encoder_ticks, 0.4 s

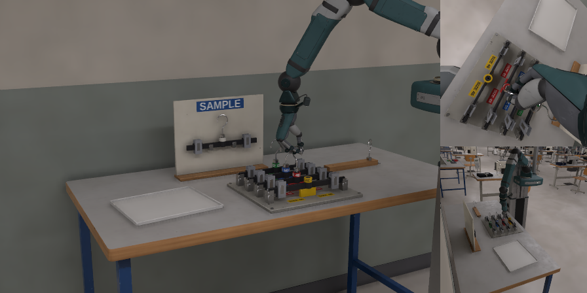R joints 52 54 96 30 -38, 342 -375 155, -59 15 -79, 77 -18 -61, 0, tips 15 43 122, 23 49 124, 4 49 123. Torso joints 817. Base. Camera 1334 1128 593, -41 -88 -23, -91 42 -1
2639,2667,3137,2393,1612,0,15,43,122,23,49,124,4,49,123,817,0,0,2048

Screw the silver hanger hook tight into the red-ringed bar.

2670,2660,3155,2381,2169,0,17,56,116,20,38,119,4,47,122,817,0,0,2048
